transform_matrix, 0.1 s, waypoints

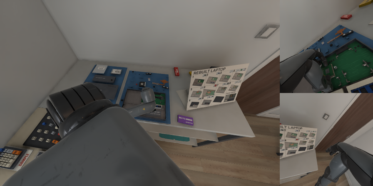R 582 -242 430, 0 0 -100, 100 0 0, 96, tips 17 -13 122, 29 106 123, 6 107 125, -18 107 121. L 420 314 25, 2 2 -100, -67 -75 -2, 18, tips 17 -21 109, 26 -65 110, 6 -45 63, -14 -43 56. Base. Head 48 55. Camera 99 53 661, 39 43 -82, 74 -68 0
right matrix: 0.000 1.000 -0.001 0.582 1.000 0.000 0.000 -0.242 0.000 -0.001 -1.000 0.430; gripper: 0.096; thumb: 0.017 -0.013 0.122; index: 0.029 0.106 0.123; middle: 0.006 0.107 0.125; ring: -0.018 0.107 0.121
left matrix: 0.747 -0.665 0.016 0.420 -0.665 -0.746 0.016 0.314 0.001 -0.022 -1.000 0.025; gripper: 0.018; thumb: 0.017 -0.021 0.109; index: 0.026 -0.065 0.110; middle: 0.006 -0.045 0.063; ring: -0.014 -0.043 0.056
base: 0.000 0.000 0.000
head: 0.829 0.954

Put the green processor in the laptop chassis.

right matrix: -0.001 1.000 0.000 0.582 1.000 0.001 0.000 -0.242 0.000 0.000 -1.000 0.430
left matrix: 0.751 -0.660 0.027 0.420 -0.660 -0.751 0.013 0.314 0.012 -0.028 -1.000 0.021; gripper: 0.002; thumb: 0.018 -0.025 0.106; index: 0.024 -0.055 0.106; ring: -0.013 -0.043 0.056
head: 0.816 0.950
